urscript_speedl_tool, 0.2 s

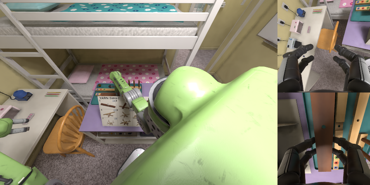R -187 765 565, 0 100 0, 2 0 100, 37, tips 18 -26 146, 18 28 146, -18 28 146, -18 -26 146. L -560 418 137, -44 82 37, 90 37 23, 56, tips 18 36 146, 18 -36 146, -18 -36 146, -18 36 146. Base. Head -50 52. Camera 866, 0 79 61, 100 0 0

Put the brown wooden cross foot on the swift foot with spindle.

speedl(in_tool([-0.009, 0.003, -0.006, 0.00, -0.01, 0.02]), a=5) # right
rq_move(210) # right
set_thumb([0.000, 0.000, 0.000]) # right
set_index([0.000, 0.000, 0.000]) # right
set_middle([0.000, 0.000, 0.000]) # right
set_ring([0.000, 0.000, 0.000]) # right
speedl(in_tool([0.000, 0.000, 0.000, 0.00, 0.00, 0.00]), a=5) # left
rq_move(142) # left
set_thumb([0.000, 0.000, 0.000]) # left
set_index([0.000, 0.000, 0.000]) # left
set_middle([0.000, 0.000, 0.000]) # left
set_ring([0.000, 0.000, 0.000]) # left
set_base([0.000, 0.000, 0.00])
set_head([0.00, 0.00])
